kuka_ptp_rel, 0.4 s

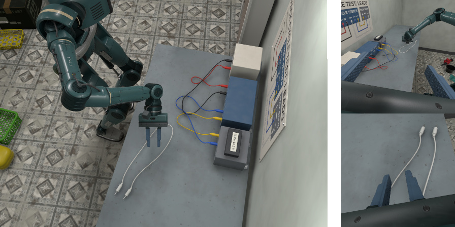R joints 98 60 -125 102 -135 91 130, 465 -486 894, 17 -75 -64, -98 -22 -1, 29. L joints 28 39 20 122 -66 89 -34, 372 218 1183, 26 -94 -22, -96 -22 -19, 110. Torso joints 385. Base. Camera 659 -950 2043, -12 47 -88, 97 23 -1

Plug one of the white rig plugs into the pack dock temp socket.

R: PTP_REL {A1 -1.97, A2 7.18, A3 1.53, A4 -10.36, A5 3.12, A6 -0.22, A7 -1.10}
L: PTP_REL {A1 0.06, A2 0.01, A3 -0.03, A4 -0.06, A5 0.01, A6 0.01, A7 0.01}
